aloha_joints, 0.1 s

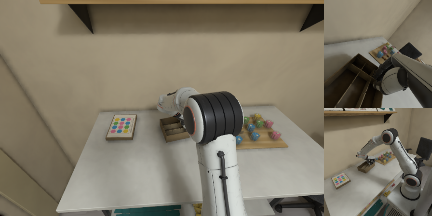R joints -10 28 98 -71 74 94, 667 -52 47, 3 -11 -99, 23 -97 12, 0, tips 20 57 176, 33 76 178, 9 76 178, -15 61 79, -31 60 72. Torso joints 418. Base. Camera 29 152 699, 80 -4 -60, -5 -100 0
[-0.181, 0.492, 1.708, -1.246, 1.295, 1.648, 0.00, 0.020, 0.057, 0.176, 0.033, 0.076, 0.178, 0.009, 0.076, 0.178, -0.015, 0.061, 0.079, -0.031, 0.060, 0.072, 0.418, 0.000, 0.000, 0.000]

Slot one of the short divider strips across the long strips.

[-0.180, 0.498, 1.712, -1.247, 1.286, 1.660, 0.00, 0.020, 0.065, 0.174, 0.033, 0.072, 0.176, 0.008, 0.072, 0.176, -0.014, 0.061, 0.079, -0.031, 0.060, 0.073, 0.418, 0.000, 0.000, 0.000]
